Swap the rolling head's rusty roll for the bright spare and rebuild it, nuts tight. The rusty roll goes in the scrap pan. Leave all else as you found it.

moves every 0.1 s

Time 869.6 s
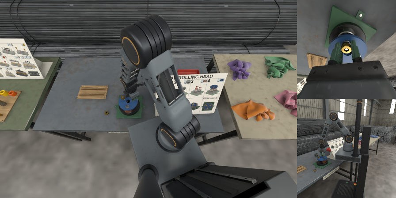C562 R475673345500600500565500424025e499547315 E480563

R500500500500440500500
R500500500500439500500
R500500500500439500500
R500500500500439500500
R500500500500439500500
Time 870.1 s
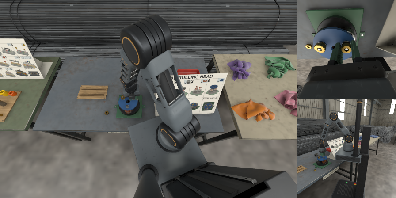C562 R475673345500600500597500526025e499547315 E480563

R500500500500439500500
R500500500499440500500
R500500500499439500500
R500500500500440501500
R500500500500440501500
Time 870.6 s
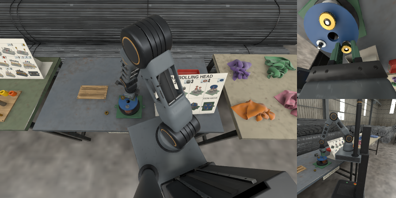C562 R475672345500600500520500598025e499547315 E480563

R500500500500439500500
R500500500500439500500
R500500500500439500500
R500500500500439500500
R500500500500440500500
